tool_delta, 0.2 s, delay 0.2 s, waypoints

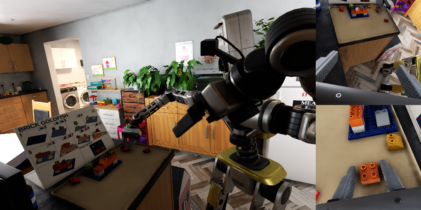R -222 476 897, -31 58 -75, -92 0 38, 45. L 81 131 338, -40 68 62, 83 -3 56, 110. Base. Camera 1413, -2 25 97, 100 7 0

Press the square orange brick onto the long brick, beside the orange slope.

R500500500500500500455 L500500500 B501500500
